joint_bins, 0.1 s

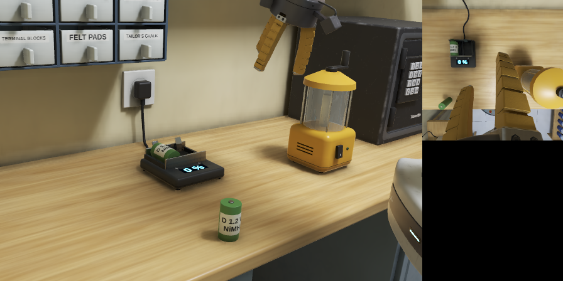R joints 43 11 121 28 -14, 355 -276 230, 26 -24 -94, -50 -86 8, 77. Torso joints 528. Camera 400 664 371, 6 -95 -31, -99 -9 6

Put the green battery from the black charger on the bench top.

118 136 128 120 106 150 128
